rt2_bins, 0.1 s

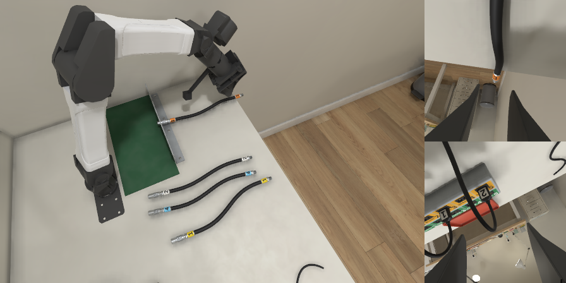R 286 -297 109, 80 4 -60, 14 96 25, 75. L 512 438 61, 56 -4 -83, 8 100 0, 38. Camera 277 -8 603, 18 46 -87, 91 -40 -2

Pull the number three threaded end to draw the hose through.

0 128 128 128 128 128 128 0 137 128 123 127 122 128 126
